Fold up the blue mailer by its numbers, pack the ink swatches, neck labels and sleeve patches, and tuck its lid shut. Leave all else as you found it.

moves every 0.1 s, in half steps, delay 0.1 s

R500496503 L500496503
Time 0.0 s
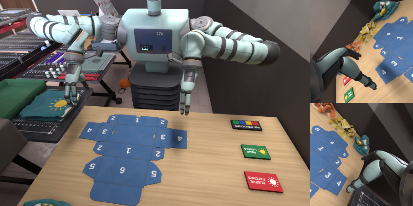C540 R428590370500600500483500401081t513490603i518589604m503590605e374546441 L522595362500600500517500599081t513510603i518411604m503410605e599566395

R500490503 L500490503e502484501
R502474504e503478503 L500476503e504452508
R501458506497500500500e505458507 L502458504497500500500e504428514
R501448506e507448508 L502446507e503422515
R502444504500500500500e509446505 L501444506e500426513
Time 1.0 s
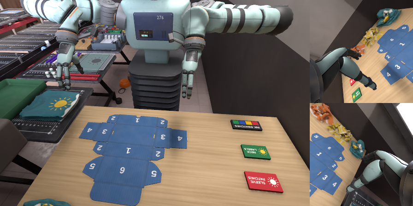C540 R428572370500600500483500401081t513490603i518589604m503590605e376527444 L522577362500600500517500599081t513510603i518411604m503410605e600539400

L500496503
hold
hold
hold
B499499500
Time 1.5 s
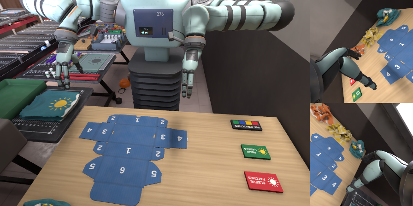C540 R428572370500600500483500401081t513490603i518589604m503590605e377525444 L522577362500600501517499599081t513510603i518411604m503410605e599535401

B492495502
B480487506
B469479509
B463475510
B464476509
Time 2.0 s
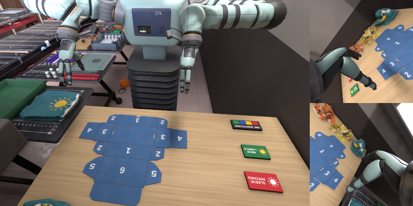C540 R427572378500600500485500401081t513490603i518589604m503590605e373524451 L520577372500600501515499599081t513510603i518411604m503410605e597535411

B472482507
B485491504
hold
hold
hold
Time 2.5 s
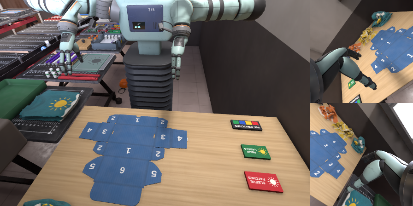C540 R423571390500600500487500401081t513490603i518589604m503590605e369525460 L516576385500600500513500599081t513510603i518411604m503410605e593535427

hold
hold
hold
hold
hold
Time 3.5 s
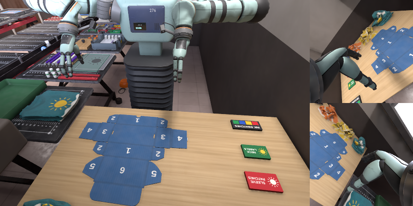C540 R423571389502600500487500401081t513490603i518589604m503590605e368525461 L517577384500600501513499599081t513510603i518411604m503410605e593535426

R532508505508510471500e501514493
R544508502513514459500e502516491
R556506504515520446500e502522491
R565502506521526435500e499524492
R572492504527532424500e499532492
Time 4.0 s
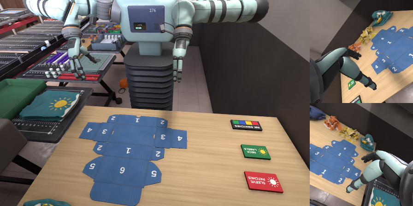C540 R436574390539592509476519405081t513490603i518589604m503590605e369529459 L517577384500600501513499599081t513510603i518411604m503410605e593535426

R577480500534538417500e502540488
R578468496541542407500e504540488
R576456489550546399500e502546491
R566448479559548391500e503556490
R552440467569548386500e507564488
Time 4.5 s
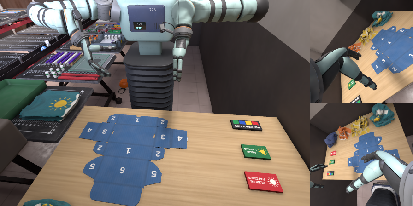C540 R459564388597524504484574434081t513490603i518589604m503590605e369538457 L517577385500600501513499599081t513510603i518411604m503410605e593535426

R533438452574548385500e513566487
R512450438580548382500e520576488
R489472427586550380500e523584490
R465504418594552380500e528588494
R447544416600552382500
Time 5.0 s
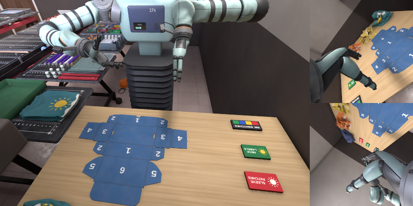C540 R462550369561444444563577492081t513490603i518589604m503590605e373556453 L517577384500600501513499599081t513510603i518411604m503410605e593535426

R436584420604554386500
R432624435609556387500
R434648452611560387500e548588510
R441648468609564393500e559584506
R451618481595566407500
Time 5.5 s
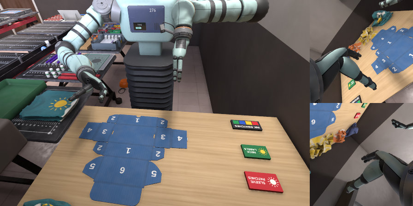C540 R441583349480515403597487478081t513490603i518589604m503590605e383580455 L517577384500600501513499599081t513510603i518411604m503410605e593535426

R457572483574566424500e577550485
R457534486559564440500e583534474
R458514492552558452500e583520470
R463510501547552458500e580510467
R474516513544546464500e575502470
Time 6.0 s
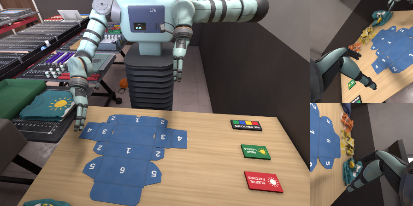C540 R429600346470583453548471417081t513490603i518589604m503590605e403592451 L517577384500600501513499599081t513510603i518411604m503410605e593535426

R485522522544540471500e570498474
R497526529541532474500e563496479
R507528533539524477500e555494485
R512526533533518481500e546492488
R515522530528512484500e536494490
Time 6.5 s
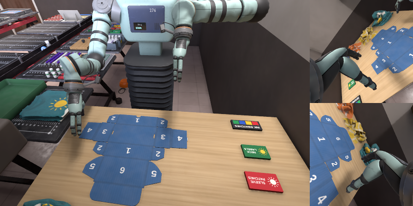C540 R428609354487599497515499401081t513490603i518589604m503590605e420593445 L517576384500600501513499599081t513510603i518411604m503410605e593535426

R513516526522508489500e528494491
R508510519515504494500e519494495
R504504511508502496500e509496495
hold
hold
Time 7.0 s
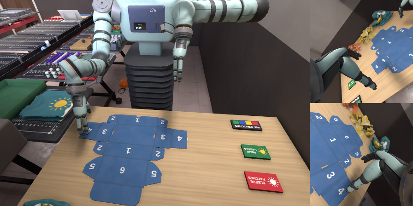C540 R431613359496599513510514401081t513490603i518589604m503590605e427592444 L517577384500600501513499599081t513510603i518411604m503410605e593535426

hold
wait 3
R499496504
R498494506
hold
hold
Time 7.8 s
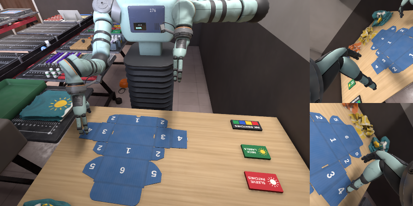C540 R431613359495599513510513401081t513490603i518589604m503590605e427593444 L517577384500600501513499599081t513510603i518411604m503410605e593535426

R493522525e481520521 L496534479501506498500
R485546544e461540543 L494572457505512497500
R484560539e451536542 L492586450507514495500
R488566521502500501500e449520528 L491586447505516497500
R492554504e458502510 L491586447505516497500
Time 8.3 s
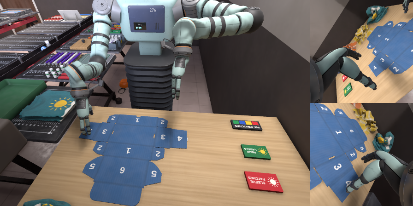C540 R428624366495599513510513401081t513490603i518589604m503590605e420599452 L516592375503600505522494597081t513510603i518411604m503410605e590544424

R496536492e471490497 L493586448505514497500
R499516494e484490495 L494586447504514498500
R500502500 L496586448503514497500
L494586449503512497500
L492584453503510497500
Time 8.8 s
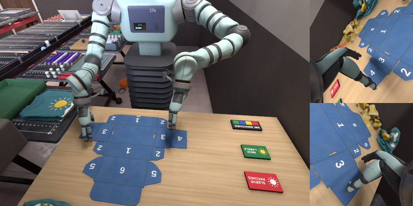C540 R428631365494599514510514402081t513490603i518589604m503590605e414599453 L515616360507599510534488593081t513510603i518411604m503410605e581559421

L492570463501506498500
L492550475
L496524489
hold
hold
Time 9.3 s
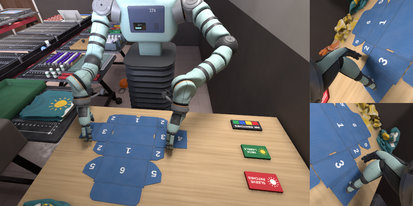C540 R428631365495599514510514402081t513490603i518589604m503590605e414599453 L513631352508599512538486592081t513510603i518411604m503410605e571568419

hold
hold
R499498502
L499496502
L497494503
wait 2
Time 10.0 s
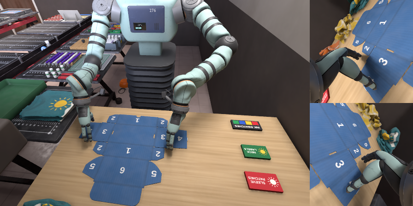C540 R428631365495599514510514402081t513490603i518589604m503590605e414599453 L513631352508599511538486592081t513510603i518411604m503410605e571568419

hold
R503512503498500499500 L500512503500502500500
R505526504 L500528503
R503524503 L500526503
R502516504 L501516506
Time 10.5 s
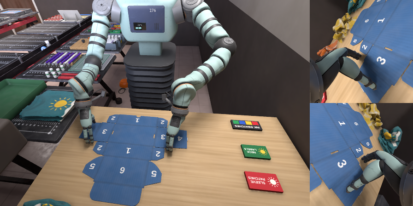C540 R428635365495599513510514401081t513490603i518589604m503590605e414600454 L513635353508599511538486591081t513510603i518411604m503410605e570570419

R507506508 L497508510
R510502516 L496502517
R509502533 L500500536
R508502547 L506500551
R509502556m501497501 L508500557m501503501
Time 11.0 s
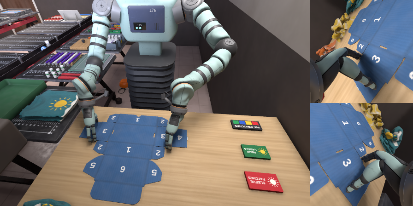C540 R430636370495599512510512401081t513490603i518589604m503593604e414603457 L513636358508599510538487591081t513510603i518411604m503408605e572571421

R508502557m501496501 L509500559
R507502555m501495501 L508500557e528496513
R507502555m501494502 L508500557503498500500m500503501
R507502555 L508500557m500504501
R506502556503498500500e490518538 L508500557
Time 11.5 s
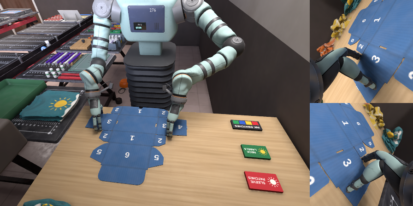C540 R432636384495599511510512401081t513490603i518589604m504592605e414610469 L515636373508599510538488592081t513510603i518411604m504409605e582571425

R508502557m500494501e487516538 L508500557
R507502555m500494501 L506500556
R505502545 L506500546
R502500532 L504498534
R497486513e488496498 L504484514501498498500
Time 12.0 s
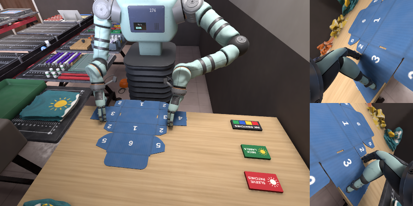C540 R434636397495599511511512401081t513490603i518589604m504589605e412615480 L516636386508599510538488592081t513510603i518411604m503410605e589572430

R493472497504500498500e486488479 L499466502
R487468487508502486500m500501500 L471454517501502498500m500499500
R484474487513504474500m500503499 L444454545498506499500
R483476489514504470500m500504499 L440468552491516498500m500498499
R482478488513504467500 L448484546485528496500
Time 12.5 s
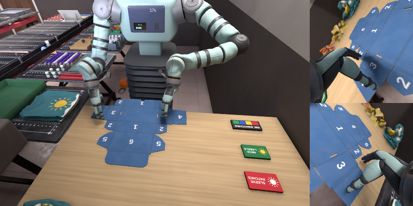C540 R432630395508598519511518402081t513490603i518589604m504588606e411613476 L509627392509599508540488591081t513510603i518411604m503411606e587570428

R484480487513504467500 L460494537482532493500
R484482487512506469500 L469500529482532493500
R486486489514506470500 L474504526483532496500
R488488490512506469500 L476506527483532496500
R486492492512506469500 L477506525482532493500e491506498
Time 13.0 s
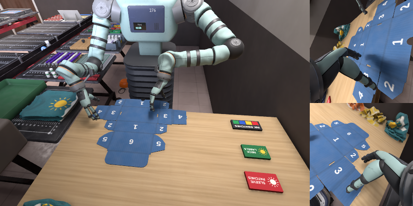C540 R428626392538587530514527405081t513489603i518589604m504590605e408609469 L499627400514598488565500576081t513510603i518411604m503410605e582574427

R488496493512506469500 L477506525482532493500e493502497
R489502494512506469500 L477506525483532496500
R491504492511506468500 L477506525483532496500
R492508494509508469500 L478508524484532495500
R493510497511508470500 L480508525482532493500
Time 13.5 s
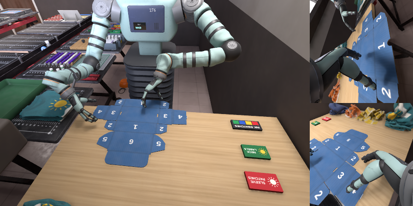C540 R426626389564567537518533407081t513489603i518589604m504590605e406606465 L492630406512594467586507551081t513510603i518411604m503410605e580576427

R493512497512506469500 L480506525481532495500
R493514497512506469500 L478506524483532496500
R494514498511508470500 L478508524484532495500
R494512498511508470500 L480508525484532495500e488496490
R496510499509506476500 L481508523483532496500e488494490
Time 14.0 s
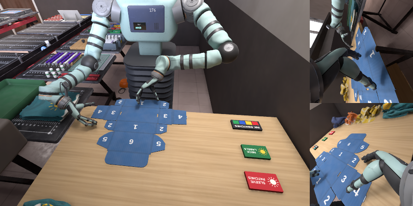C540 R425629388583540538522538410081t513489603i518589604m504590605e405604462 L486632412504586449597508521081t513510603i518411604m503410605e578577426

R498506499505504484500 L480508522481532495500
R500500500502502491500 L478506524482532493500
L481506523484530495500
L485506519487526497500
L489504514491518498500
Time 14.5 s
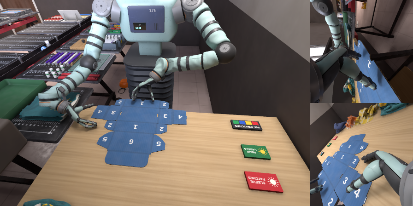C540 R424631387588529537525539411081t513489603i518589604m504590605e405602460 L480635417491576436599504490081t513510603i518411604m503410605e574577424

L497500507496508499500
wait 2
L502498501500500500500
hold
R502498501
L499496502
hold
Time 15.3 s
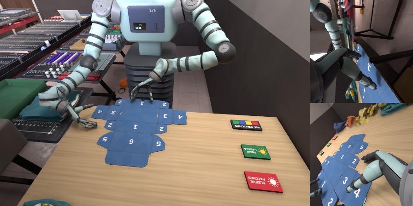C540 R424631387588529537525539411081t513489603i518589604m504590605e405602460 L479635418488574434599503484081t513510603i518411604m503410605e573577423

hold
hold
R504498501501500498500 L501510498
R507500498501498498500 L501522493
L499524494
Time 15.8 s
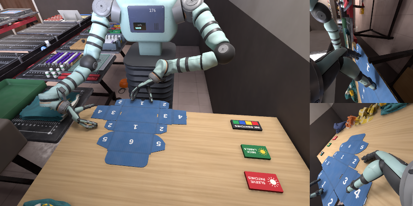C540 R425631387588528538525539411081t513489603i518589604m504590605e405602460 L478637418488574434599503484081t513510603i518411604m503410605e573577424

L501522498
L501520498
R504496501 L500516500e493502499
R528498497501496498500 L500508500e493498497
R552498496500494497500 Lt501500500e498498499
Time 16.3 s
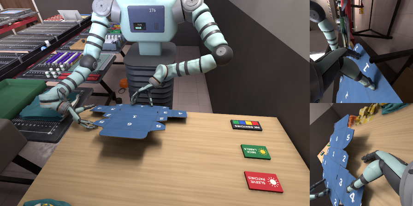C540 R426631387588528539526539412081t513489603i518589604m504590605e405601459 L478643417488574434599503484081t512511603i518411604m503410605e572580425

R562498493498494496500
R563498494500494497500
R563500494500494497500
R558500495500494497500 L500494497t501499500
R535498498498496499500 L495470483501500498500
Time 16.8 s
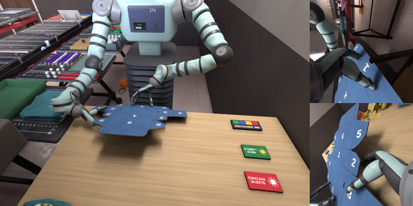C540 R443632385586526544533538414081t513489603i518589604m504590605e413602456 L478643416488574434599503484081t512511603i518411604m503410605e572580425

L489448466503500500500
L484450449506502499500
R500496503 L483464435508502499500t500501500
R500496503 L485482429511500499500
L489498430512500497500
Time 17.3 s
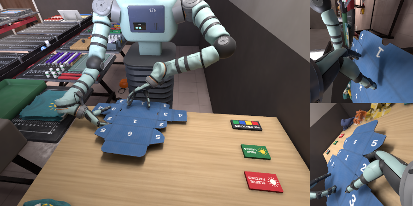C540 R446632384586526545534538414081t513489603i518589604m504590605e415602456 L475633403488578439599503484081t513511603i518411604m503410605e569568418

L495512455
L498520486
L502524501
L502524501
L502520501t502498500
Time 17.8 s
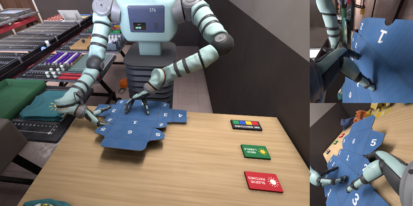C540 R446632384586526545534538414081t513489603i516591604m504590605e415602456 L474637395489581442599502484081t510512603i516411604m503410605e565565416

Ri502498501 Lt504498501
Ri503497501
Rm499500500 Lt506497501
Ri504498501 Lt507497501
R499494502 Li504501500
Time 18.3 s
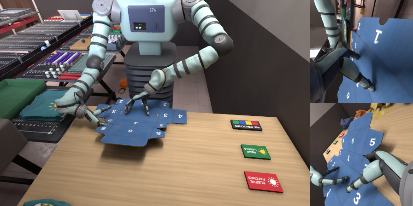C540 R446632384586525545534538414081t513490603i516589604m504589605e415602455 L474638395489580442599503484081t509512602i514411604m503410605e565566417

R500484510487498500500 L502510501t508496502i505501501
R502474522474496500500i503497501m499501500 L502510501500500500500
R504470534472492500500m500501500e490528541 L500510503489500501500t508496501i506502501
R503472538472490500500e477522541 L502512504475500503500t509496501e512548520
R504478539473492502500i503497501m501500500e479524545 L502514507468502505500t509495501i506502501e514558527
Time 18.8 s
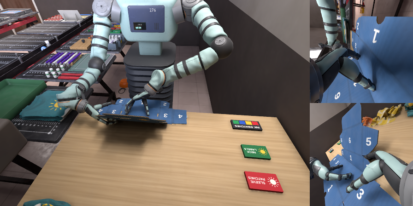C540 R446628390584534543537524410081t513490603i517590604m503590605e415606462 L474638395488577437599503484081t511512602i515410604m503410605e566568417

R506486543475496503500e484526552 L501516506468502505500i507503501
R508496545473498502500e488526557 L502516504468502505500t509494502
R506504543473498502500i503495502e492522555 L502516504469502503500t510494502
R506510538476498501500i502494502e501520547 L500514503480500502500t510493502i508504502
R505514529478498502500m500497501e503516541 L502512501493500499500i508505502
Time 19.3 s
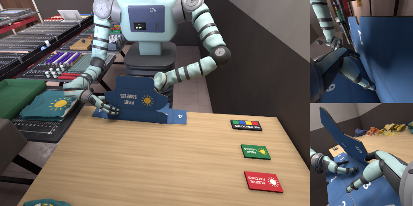C540 R447627401581546535539502408081t513490603i520590604m503592605e410613477 L474638396484554418598502482081t511511603i515409603m503410605e570582425

R504514524480498502500e499512533
R502514520486500502500i500496501m500496501e499508527 Lt511494501i509506502
R501510511492500501500i499497501m501495501 Lt511495501
Ri498498500m501494501 Li510507502
R498494490511498499500 Lt511497500
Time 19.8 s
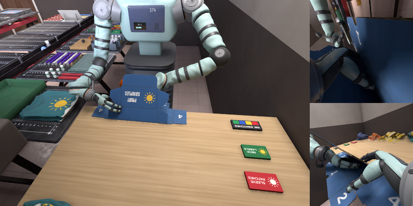C540 R448630405580552528539489408081t513490603i520587605m503593605e411616486 L474638396483552416598502482081t512510603i515409603m503410605e570583426

R496484476524498496500i498498500m501493501 Li510509502
R493482467527500496500i499498500 Lt512497500i510511503
R492484463528500497500i499496501 Li510514504
R490490461528500497500i499496501 Lt510496501i509516505
R491496460527500496500i499496501 Lt507496501i509517505
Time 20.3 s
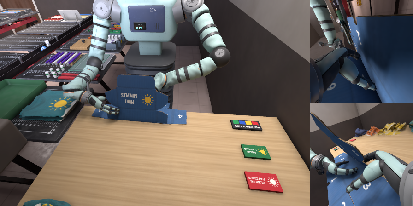C540 R447626398582543539540507408081t513489603i518584605m504587606e407612476 L474638395482552417598503481081t512511602i516410603m503410605e570583426

R493504458522502498500i499495501m499502500 Lt507495501i509516504
R490508461518504499500m499504500 Lt504495500i510516503
R458504482511502499500i499496501 L502510504499490492500t505495501
R421496503i500503500 L502506507498482486500t503495501
R416492515492496507500i501506499 L503496505500484484500t500497500i510515503
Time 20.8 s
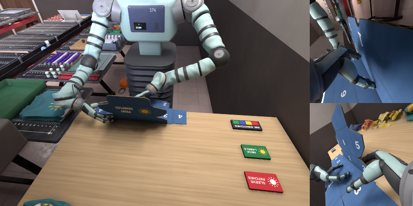C540 R440627390583533544539521410081t513489603i517579606m503589606e404604464 L473638396486552416599502485081t514508602i517412604m503410605e570584426

R435492517486488512500i501508498 L505486507t500493503i506513503m500503500
R463492517482482516500i501506499 L512476533t499489503i501513502m500509501
R486492517477480520500i500504499 L520470562t499486501i497510499m500513500
R498492519474480520500 L522474582501502498500t499491500m500512500e516512515
R498492519475480521500 L520488590503502500500t499494499i498506499m500512500e515520520
